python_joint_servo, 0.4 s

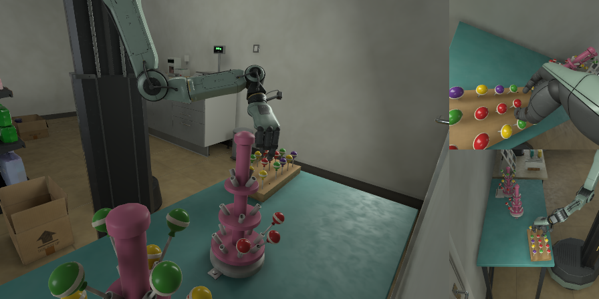R joints -62 9 92 -37 -96 78, 412 362 114, 0 0 -100, 93 -38 0, 27, tips 19 24 148, 19 89 150, 8 52 89, -14 48 80. Torso joints 794. Base. Camera 993 -219 418, -77 54 -35, 57 82 3
arm.servo_j([-1.076, 0.160, 1.610, -0.647, -1.667, 1.367])
arm.gripper.move(0.027)
arm.move_thumb(0.019, 0.024, 0.148)
arm.move_index(0.019, 0.089, 0.150)
arm.move_middle(0.008, 0.052, 0.089)
arm.move_ring(-0.014, 0.048, 0.080)
torso.move(0.794)
base.move(0.000, 0.000, 0.000)

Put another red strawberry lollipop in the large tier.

arm.servo_j([-1.074, 0.153, 1.541, -0.645, -1.604, 1.420])
arm.gripper.move(0.018)
arm.move_thumb(0.019, 0.030, 0.148)
arm.move_index(0.020, 0.081, 0.150)
arm.move_middle(0.008, 0.052, 0.090)
